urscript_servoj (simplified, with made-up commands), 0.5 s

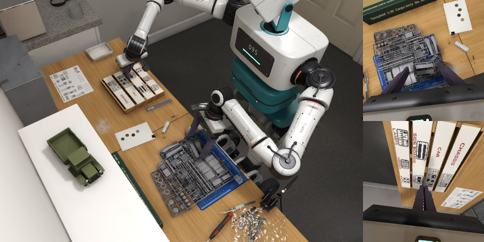R joints 100 54 -112 97 -108 93 -51, 489 -425 87, 4 -47 -88, 100 8 0, 3. L joints 69 32 -76 122 -122 97 76, 422 84 77, 30 -4 -95, -13 -99 0, 99. Torso joints 289. Base. Camera 856 643 1127, -33 -52 -79, -86 51 2
right: servoj([1.7434, 0.9389, -1.9569, 1.6885, -1.8891, 1.6183, -0.8927])
right: rq_move(249)
left: servoj([1.2070, 0.5550, -1.3324, 2.1302, -2.1208, 1.7005, 1.3338])
left: rq_move(58)
set_torso([0.289])
set_base([0.000, 0.000, 0.0000])

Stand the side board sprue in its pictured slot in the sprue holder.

right: servoj([1.7309, 0.9238, -1.9597, 1.6779, -1.8897, 1.6158, -0.8857])
right: rq_move(254)
left: servoj([1.1941, 0.5493, -1.3505, 2.1151, -2.1386, 1.6892, 1.3188])
